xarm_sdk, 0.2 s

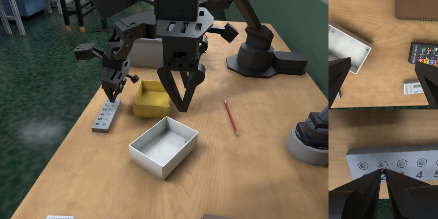R 525 -88 41, 26 0 -96, -4 100 -1, 5. L 314 169 243, -2 4 -100, 5 100 4, 66. Camera 307 466 427, 9 -80 -59, -99 -13 2
right.set_servo_cartesian([525.1, -87.8, 41.3, -179.6, 15.4, -177.8])
right.set_gripper_position(60)
left.set_servo_cartesian([314.3, 168.6, 242.8, 177.5, -1.3, 177.2])
left.set_gripper_position(850)

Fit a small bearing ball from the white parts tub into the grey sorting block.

right.set_servo_cartesian([525.2, -87.2, 33.2, -179.8, 15.4, -177.9])
right.set_gripper_position(0)
left.set_servo_cartesian([314.4, 168.4, 242.6, 177.6, -1.3, 177.2])
